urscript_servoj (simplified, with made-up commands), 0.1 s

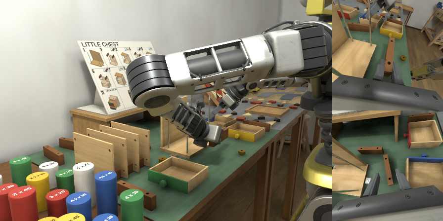R joints 36 62 -56 125 31 -58 -131, 462 -209 88, 66 19 -73, 28 -96 0, 44. L joints 77 49 -117 117 -49 10 -74, 331 18 65, 3 -86 -52, -100 -4 0, 17. Torso joints 437. Base. Camera -81 825 383, 59 -77 -23, -79 -61 0
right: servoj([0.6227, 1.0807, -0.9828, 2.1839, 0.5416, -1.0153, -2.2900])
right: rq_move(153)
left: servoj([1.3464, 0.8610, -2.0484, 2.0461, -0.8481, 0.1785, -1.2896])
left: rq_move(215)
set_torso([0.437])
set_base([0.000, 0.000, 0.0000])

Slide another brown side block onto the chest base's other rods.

right: servoj([0.6227, 1.0807, -0.9827, 2.1847, 0.5413, -1.0160, -2.2896])
left: servoj([1.5675, 0.8877, -2.1379, 2.1742, -0.8290, 0.1060, -1.1331])
left: rq_move(255)
